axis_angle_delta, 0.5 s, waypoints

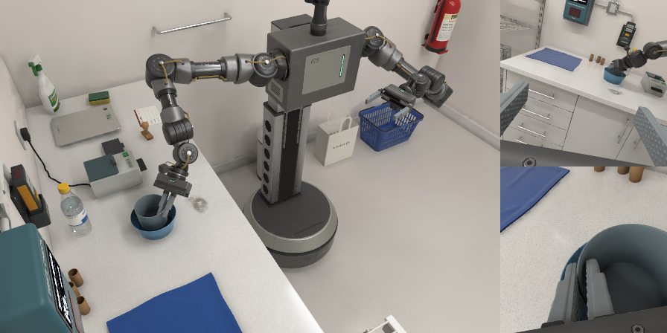R 365 -789 93, 50 -64 -59, -74 -67 10, 8. L 425 32 275, 19 -98 -7, -98 -20 4, 110. Camera 1234 -935 1066, -65 35 -68, 47 88 0

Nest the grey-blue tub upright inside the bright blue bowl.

right position: 0.0 0.0 -2.9; rotation: -0.39 -0.61 0.70 0.1; gripper: 0.0
left position: 0.0 0.1 0.0
